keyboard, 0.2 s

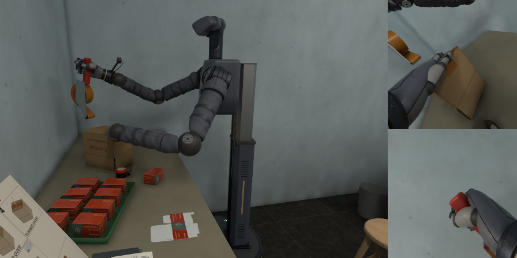R -564 5 1266, -46 -10 -88, -76 -46 45, 0, tips 20 60 107, 20 40 77, 4 26 75, -8 28 75, -19 25 73. L -361 397 1209, -17 87 46, 28 49 -83, 31, tips 56 -104 74, 26 -145 94, 4 -155 99, -17 -148 94, -39 -124 83. Base. Camera 1320, 0 25 97, 100 -1 0

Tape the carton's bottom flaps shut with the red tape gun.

L> f2 x2 middle 0 1 1 ring 0 2 2 little 0 -2 -2
